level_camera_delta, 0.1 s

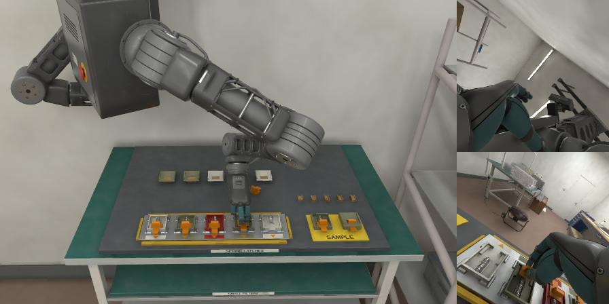R 46 800 882, 2 100 -4, 2 -4 -100, 3, tips 15 38 124, 23 56 125, 6 56 125, -10 42 56. L -241 355 1173, -25 -90 -37, -97 22 10, 96, tips 15 12 123, 21 -106 124, 4 -106 125, -13 -107 122. Base. Camera 873, 0 54 84, 100 0 0

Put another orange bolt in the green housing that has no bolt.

R500509500499501499497t502517494i499492497m499492497r500500501 L500500500t500500500m500500500 B500500500
